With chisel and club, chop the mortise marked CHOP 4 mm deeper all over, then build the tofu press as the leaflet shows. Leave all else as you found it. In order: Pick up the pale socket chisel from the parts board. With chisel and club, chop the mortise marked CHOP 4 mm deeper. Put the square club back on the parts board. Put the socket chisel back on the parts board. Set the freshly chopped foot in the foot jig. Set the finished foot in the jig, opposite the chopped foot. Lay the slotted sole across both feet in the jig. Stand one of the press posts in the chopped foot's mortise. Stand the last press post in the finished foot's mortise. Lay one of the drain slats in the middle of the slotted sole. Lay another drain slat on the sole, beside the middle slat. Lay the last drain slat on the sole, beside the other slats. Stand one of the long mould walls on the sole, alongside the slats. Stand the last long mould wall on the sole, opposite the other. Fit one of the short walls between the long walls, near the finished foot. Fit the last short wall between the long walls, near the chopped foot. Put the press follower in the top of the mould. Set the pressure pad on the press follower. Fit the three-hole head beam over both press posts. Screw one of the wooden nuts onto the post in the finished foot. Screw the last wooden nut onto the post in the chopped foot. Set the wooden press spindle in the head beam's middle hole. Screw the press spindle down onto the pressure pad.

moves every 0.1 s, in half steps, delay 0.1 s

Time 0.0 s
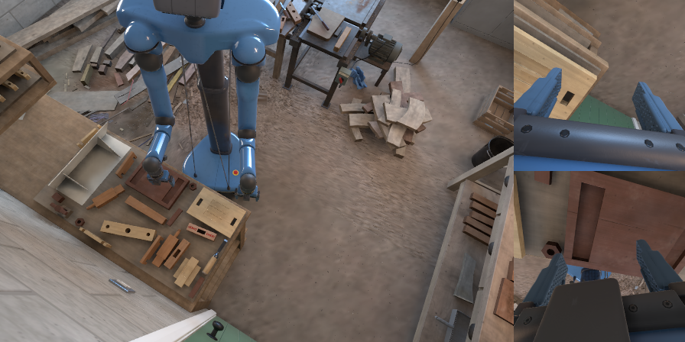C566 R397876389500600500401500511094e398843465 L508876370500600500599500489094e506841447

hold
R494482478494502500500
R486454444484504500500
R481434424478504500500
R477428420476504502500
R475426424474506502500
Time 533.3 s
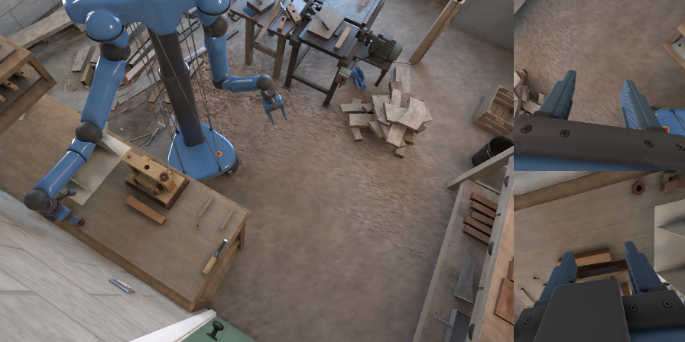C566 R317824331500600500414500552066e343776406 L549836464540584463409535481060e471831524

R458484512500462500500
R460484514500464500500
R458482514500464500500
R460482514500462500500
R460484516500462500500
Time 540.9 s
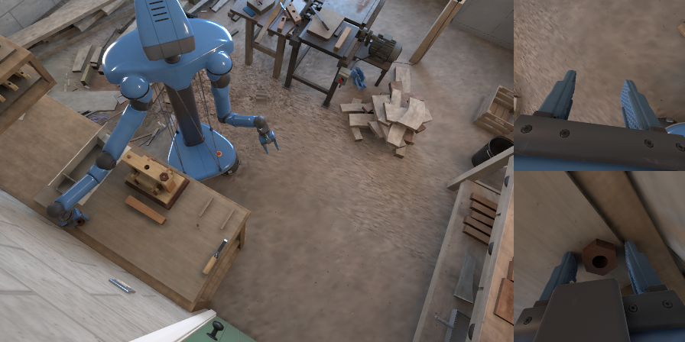C566 R284910344500600500415500448066e325860412 L549923464540584463409535480060e471918524

R500498500500500500460
hold
hold
R500500500500500500460
R500500500500500500461
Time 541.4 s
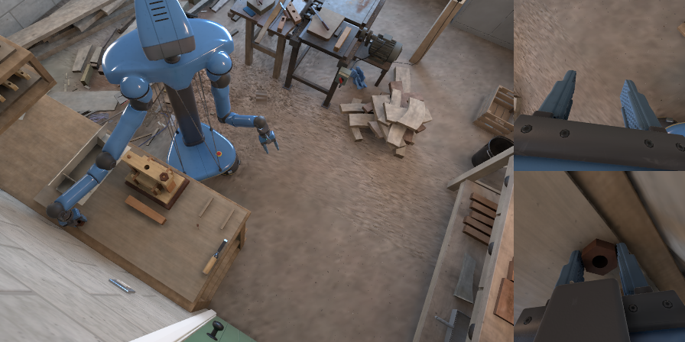C566 R284910344500600500415500448039e325859412 L549923464540584463409535480060e471918524

hold
R500498500
R500490500
R500478502
R500462502
R500454500
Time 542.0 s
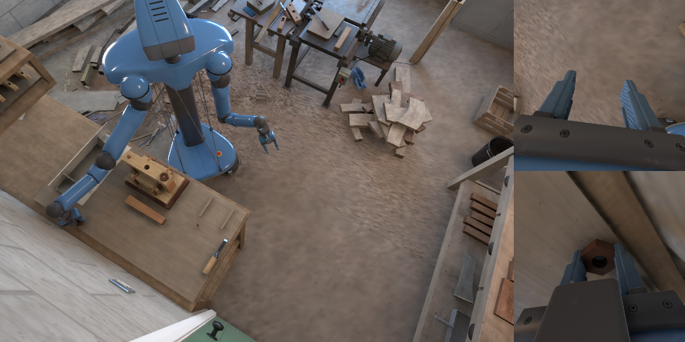C566 R284908344500600500415500448039e325859412 L549923464540584463409535480060e471918524

R500466500
hold
hold
hold
hold
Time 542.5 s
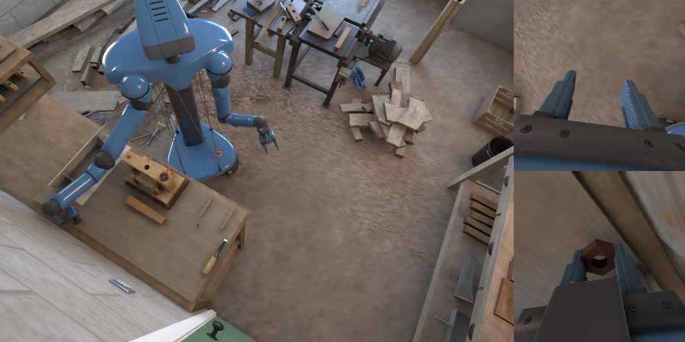C566 R284901344500600500415500448039e325857411 L549923464540584463409535480060e471918524

hold
R500498500 L502498500
R500492500e500492500 L500492500e500492500
R500486500e500484500 L500486500e500484500
R500478500e500478500 L500478502e498478500
R500472502e500472500 L500472502e500472500
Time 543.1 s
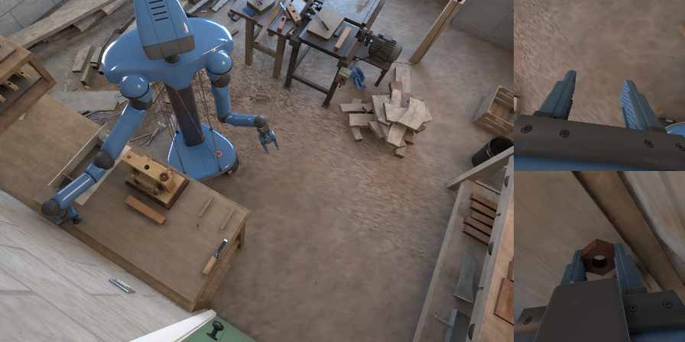C566 R284899344500600500415500448039e325854411 L549921464540584463409535480060e471915524

R500464500e500464500 L500464500e500464500
R500458500e500460500 L500458500e500460500
R500452500e500458500 L500454500e502458498
R500448502e500456498 L500450500e504458496
R500452502e500456498 L500452500e504458498
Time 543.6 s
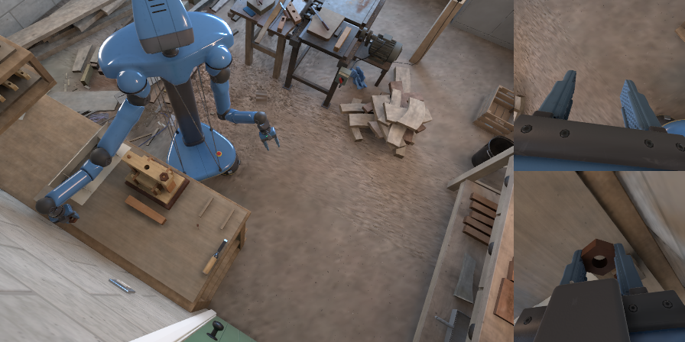C566 R284888344500600500415500448039e324843411 L549910464540584463409535480060e471904524

R500456500e500456500 L500456500e502458498
R500458500e500458500 L500458500e500458500
R500458500e500458500 L500458500e500458500
R500458500e500458500 L500458502e500458500
R500458500e500458500 L500458502e500460500
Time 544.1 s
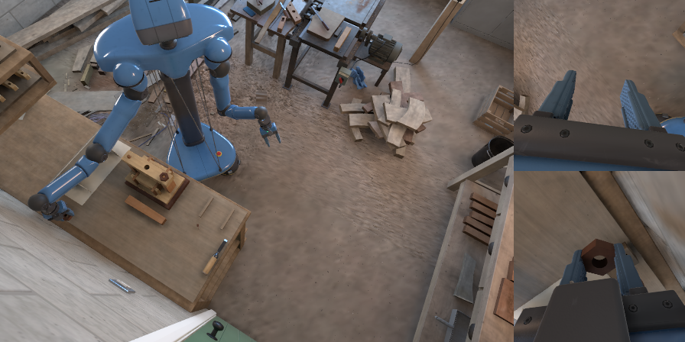C566 R284877344500600500415500448039e324833411 L549899464540584463409535480060e472895524

R500458500e500460500 L500460500e500460500
R500462500e500462500 L500462500e498460500
R500458500e500460500 L500460500e500460500
R500458502e500460500 L500460500e500460500
R500460500e500460500 L500460500e500460500
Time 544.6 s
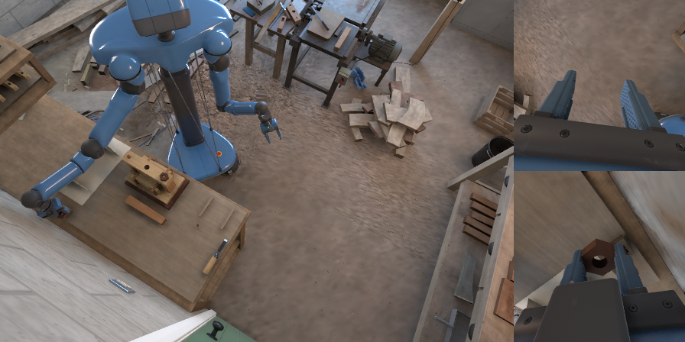C566 R284864344500600500415500448039e324820411 L549886464540584463409535480060e472882524

R500462500e500460500 L500462502e500460500
R500460500e500462500 L500462502e500460500
R500460500e500462500 L500460500e500460500
R500462502e500462500 L500460500e500460500
R500458502e500460500 L502458500e500460500
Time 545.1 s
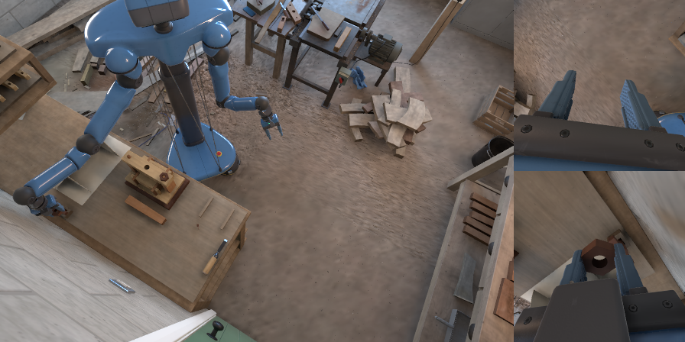C566 R284854344500600500415500448039e324809411 L549876464540584463409535480060e471871524

R500458500e500458500 L500460500e500458500
R500458500e500458500 L500458500e500458500
R502460500e502460500 L500460500e498458500
R500458500e500458500 L500458500e500458500
R500458500e500458500 L500458502e500460500
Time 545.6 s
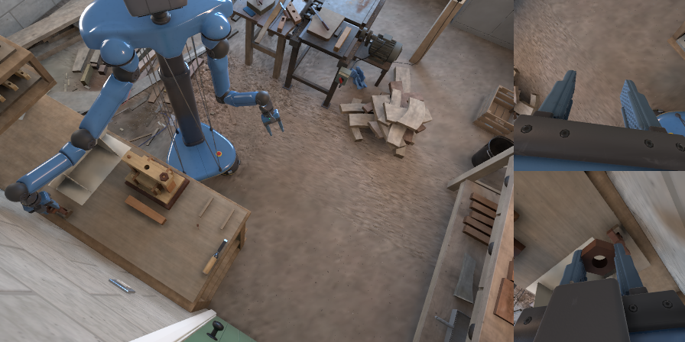C566 R284842344500600500415500448039e325798411 L549864464540584463409535480060e471859524

R500458502e500460500 L500458502e500460500
R500458502e500460500 L500460500e500460500
R500460500e500460500 L500460500e500460500
R500460500e500460500 L500460500e500460500
R500458500e500458500 L500458500e500460500
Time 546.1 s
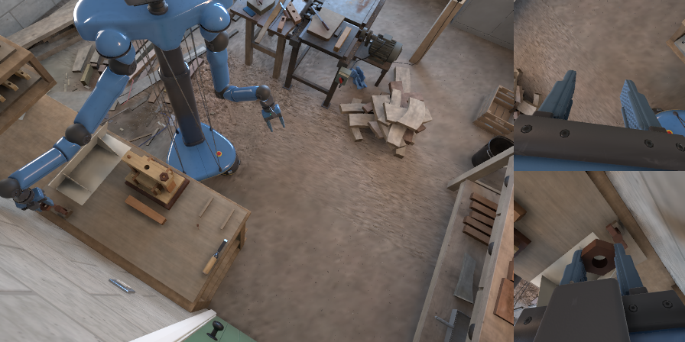C566 R284832344500600500415500448039e324789411 L549854464540584463409535480060e471850524

R500456500e500458500 L500458500e500460500
R500458500e500460500 L500460500e500460500
R500460500e500460500 L500460502e500460500
R500462502e500462500 L500462502e500460500
R500464502e502462500 L500466500e496460502
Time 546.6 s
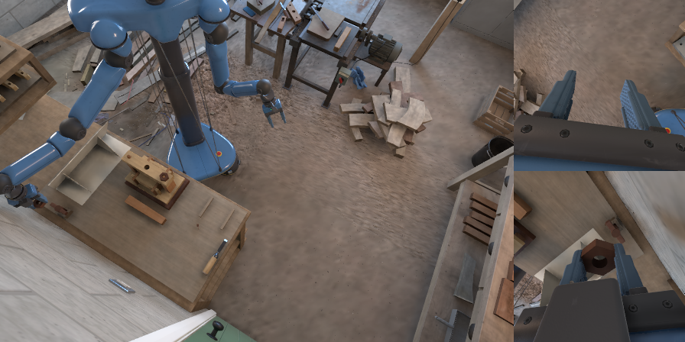C566 R284821344500600500415500448039e324778411 L549843464540584463409535480060e472839524

R500472500e502464502 L500472500e494460504
R500480500e502472500 L500478500e494470504
R502488500e502486500 L500486500e498484502
R500492500
R500496500
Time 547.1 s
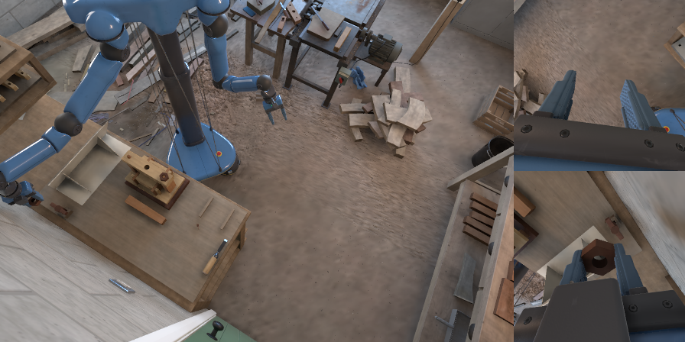C566 R284814344500600500415500448039e325770411 L549836464540584463409535480060e470831524

hold
hold
R498510506500484500500
R498520510500468500500
R498526512500464500500
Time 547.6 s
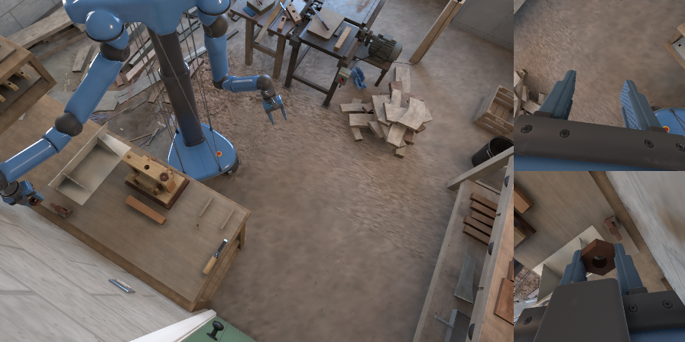C566 R284817345500600500422500438039e325772412 L549836464540584463409535480060e470831524

R496526510500466500500
R498526512500466500500
R498526512500464500500
R498526512500464500500
R500526512500464500500
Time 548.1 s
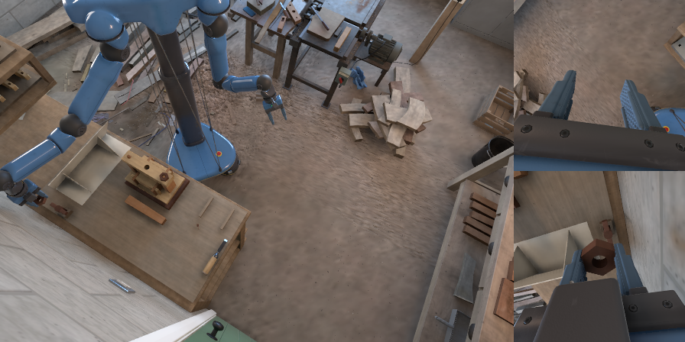C566 R283824348500600500447500415039e325778415 L549836464540584463409535480060e471831524

R500526512500464500500
R500524512500468500500
R500514508500480500500
hold
hold
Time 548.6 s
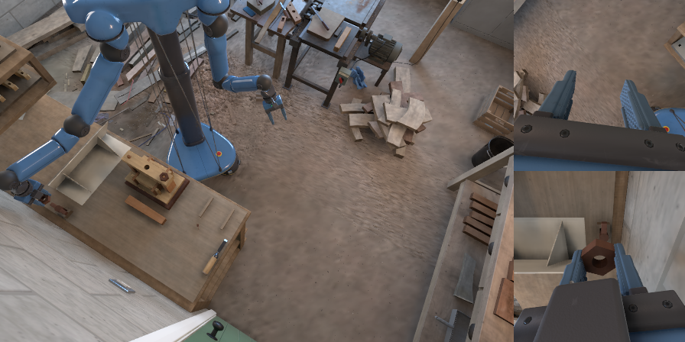C566 R283829351500600500468500405039e326782417 L549836464540584463409535480060e471831524

R500498500
hold
B500502499
B501508497
L502500502 B503516494
B505524490
B507532486
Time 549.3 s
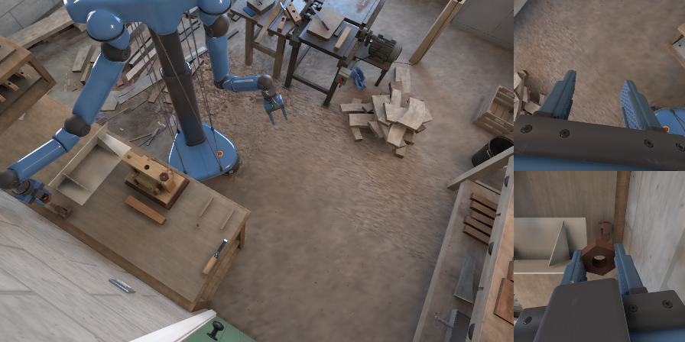C566 R284830353500600500466500406039e330782420 L552836463540583462408536482060e477831524

B508540483
B509547481
B510552478
B512557476
B513561474
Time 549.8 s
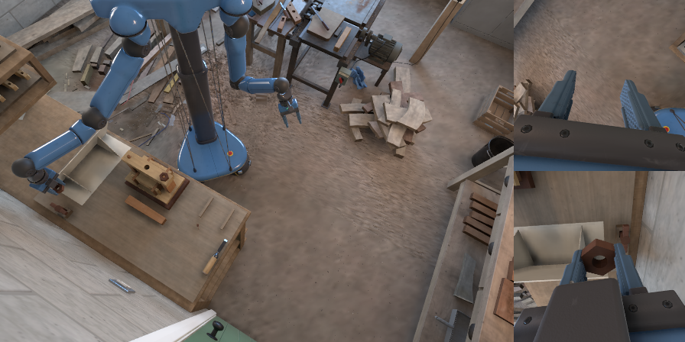C566 R296829365500600500460500408039e344782428 L571836459537584460407536488060e497831524

B514564473
B514566471
B514568471
B514568471
B514567472
